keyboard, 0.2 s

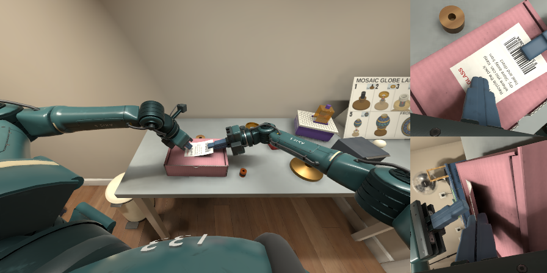R 24 376 386, -94 33 1, 33 94 -1, 0. L -64 370 385, 36 86 35, 69 0 -72, 0. Base. Head 24 40. Camera 467, 0 64 77, 100 0 0

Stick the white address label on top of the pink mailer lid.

L> d1 f8 w1
